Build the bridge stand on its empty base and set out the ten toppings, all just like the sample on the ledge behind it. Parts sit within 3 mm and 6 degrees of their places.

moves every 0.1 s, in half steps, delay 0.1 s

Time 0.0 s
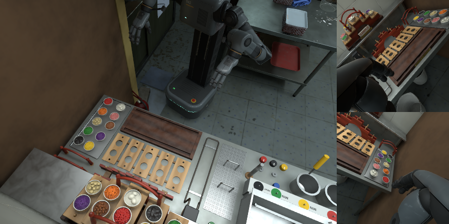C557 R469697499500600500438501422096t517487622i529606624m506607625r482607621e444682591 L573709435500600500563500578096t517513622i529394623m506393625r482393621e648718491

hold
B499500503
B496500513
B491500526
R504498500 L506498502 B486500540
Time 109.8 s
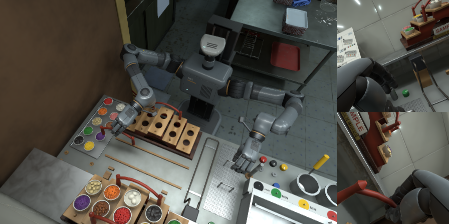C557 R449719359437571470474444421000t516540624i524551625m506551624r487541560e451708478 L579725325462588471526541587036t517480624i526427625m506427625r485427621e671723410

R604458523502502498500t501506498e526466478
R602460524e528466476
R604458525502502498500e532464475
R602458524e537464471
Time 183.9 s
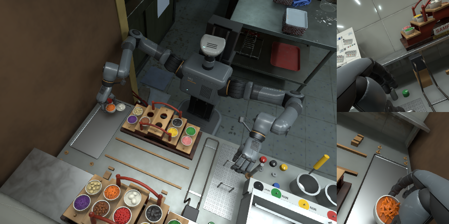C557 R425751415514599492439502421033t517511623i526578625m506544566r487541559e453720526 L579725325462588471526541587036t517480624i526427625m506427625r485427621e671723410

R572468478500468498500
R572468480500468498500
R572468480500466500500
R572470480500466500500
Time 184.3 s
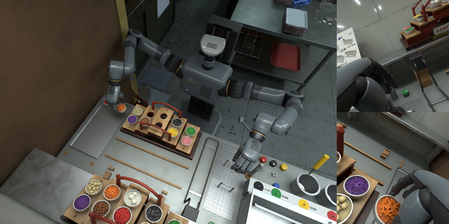C557 R443743409516599497463503407033t517511623i526578625m506544566r487541559e452716522 L579724325462588471526541587036t517480624i526427625m506427625r485427621e671723410

R570472480500466498500
R570472480500466498500e504468476
R572474480500466500500
R574474480500466500500
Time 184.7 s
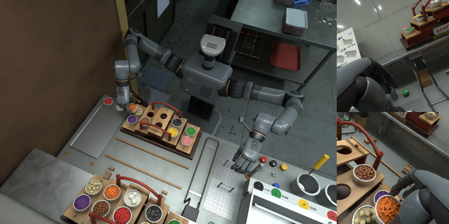C557 R457738405516599501485503401033t517511623i526578625m506544566r487541559e453711518 L579724325462588471526541587036t517480624i526427625m506427625r485427621e671723410

R572478480500466498500
R570478478500466498500
R568482479500468500500
R555500484500474500500
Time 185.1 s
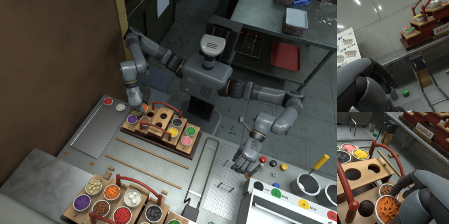C557 R473733401516599505511503401033t517511623i526578625m506544566r487541559e453705511 L579725325462588471526541587036t517480624i526427625m506427625r485427621e671723410

R539516489500482498500
R520514496500490498500
hold
hold
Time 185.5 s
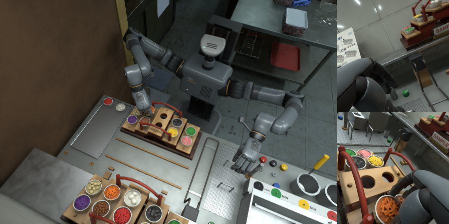C557 R480735399515599507523504403033t517511623i526578625m506544566r487541559e454702506 L579725325462588471526541587036t517480624i526427625m506427625r485427621e671723410

hold
R500516504498500500500
R501530508
R501532508
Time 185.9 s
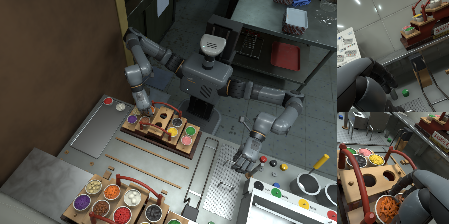C557 R480737400515599506523503403033t517511623i526578625m506544566r487541559e453703507 L579725325462588471526541587036t517480624i526427625m506427625r485427621e671723410

R502526506
R502520502
R502514500
R500506500
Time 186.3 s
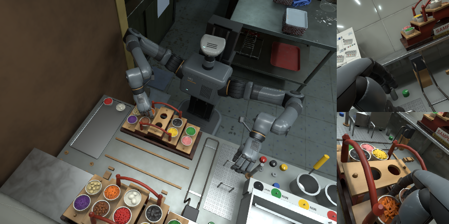C557 R480743401515599506523503403033t517511623i526578625m506544566r487541559e453705509 L579725325462588471526541587036t517480624i526427625m506427625r485427621e671723410

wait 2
Rt500505500i499494499r500501499
Rt500502500i500498500r500500499
Rt500499500i500501500r500499500
Rt500499500i500502500r500499501
Rt500498500i500502500
Rt500498500i500502500
Rt500497500i500503500
Rt500498500i500504500m500500503r500500502
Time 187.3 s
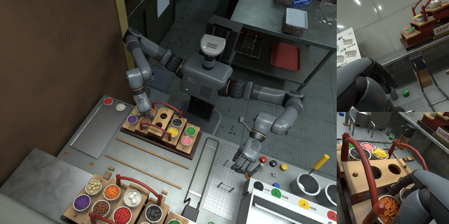C557 R480743401515599506523503403038t516508623i527580625m506544566r487541559e453706509 L579725325462588471526541587036t517480624i526427625m506427625r485427621e671723410

Rt501500500m500500506r500499505
Rm500500506r500499506
R500496500t500501500m500500505
R500470502t500501500m500500504r500500503e506488500
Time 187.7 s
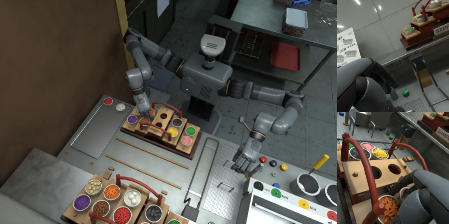C557 R480743401515599506523503403040t517508623i527584625m506544571r487540564e453706509 L579725325462588471526541587036t517480624i526427625m506427625r485427621e671723410

R494448505498500502500
R462458521495498512500
R428484540490496519500
R412510551488494523500
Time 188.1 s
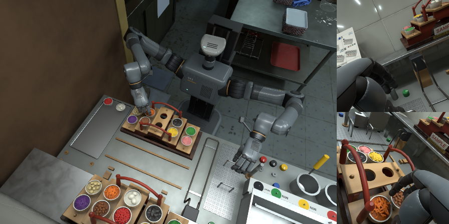C557 R475735403510599503524501403039t517508623i527584625m506544575r487540566e453705511 L580725324462588471526541587036t517480624i526427625m506427625r485427621e672723410

R407526555490492527500
R407534553490492527500
R410536551490492527500
R409538553490494527500
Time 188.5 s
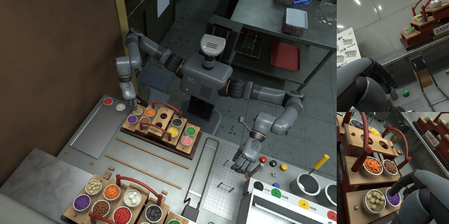C557 R454741415491599494529497404039t517508623i527584625m506544575r487540566e453716524 L579725325462588471526541587036t517480624i526427625m506427625r485427621e672723410

R409536553488494525500e518558554
R409536553488494525500e520556548
R410536551490494527500e522552544
R409538553490494527500e527546542
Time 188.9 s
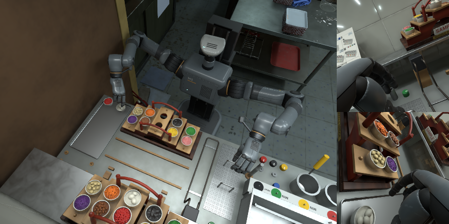C557 R433749426472595484535495406039t517508623i527584625m506544575r487540566e457728536 L579724325462588471526541587036t517480624i526427625m506427625r485427621e671723410

R414538551488492525500e527540536
R433542539490494519500e520532526
R456542524495498514500
R477524512497500508500
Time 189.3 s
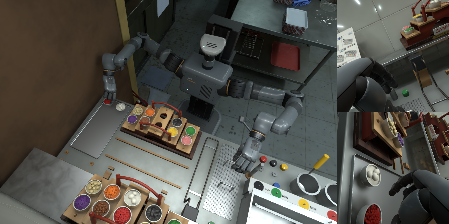C557 R416757435458588476540494409039t517508623i527584625m506544575r487540566e462737544 L579724325462588471526541587036t517480624i526427625m506427625r485427621e671723410

R494508505
R500500500
hold
hold
hold
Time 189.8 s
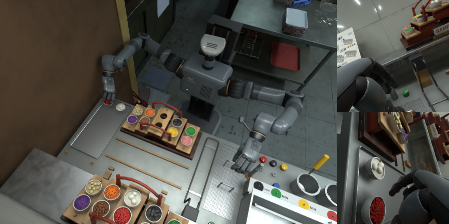C557 R414759436456587475540494409039t517508623i527584625m506544575r487540566e464739545 L579725325462588471526541587036t517480624i526427625m506427625r485427621e672723410

R500520502t500504500i500495500
R500540504
R500536502500498500500t500504500i500495500
R500520500t500503500i500495500
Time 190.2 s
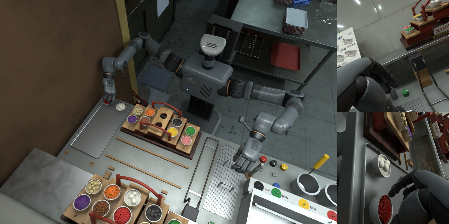C557 R414765437456587475540494409035t517511623i527580625m506544575r487540566e465739546 L579725325462588471526541587036t517480624i526427625m506427625r485427621e672723410

R500510500t500501500i500497500
Rt501505500i500494499m500500498r500501498
R500494500m500500497r500500497
R500484500t501507500i500493499
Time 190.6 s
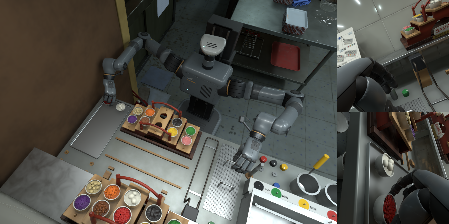C557 R414766437457587475541494409034t517511623i526578625m506544574r487541565e465739546 L579725325462588471526541587036t517480624i526427625m506427625r485427621e672723410

R500462500t501508500m500500497r500500497
R500450500m500500497r500500497e491500493
R500464500m500500497
Rm500500497r500500497
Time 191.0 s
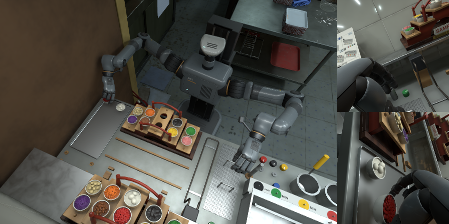C557 R414759437456586475541494409033t517512624i526578625m506544570r487540561e464739545 L579725325462588471526541587036t517480624i526427625m506427625r485427621e671723410

hold
Rm500500497r500501498
R504498498
R521490486
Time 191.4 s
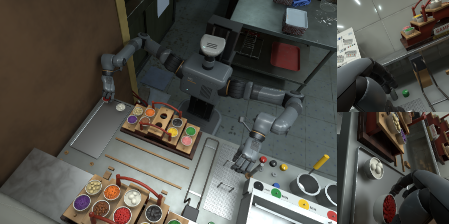C557 R414758437457587475541494409033t517512624i526578625m506544566r487541559e464739545 L579724325462588471526541587036t517480624i526427625m506427625r485427621e671723410

R543478469500498502500
R562468457500496502500
R573462448500494500500
R579460442500494498500
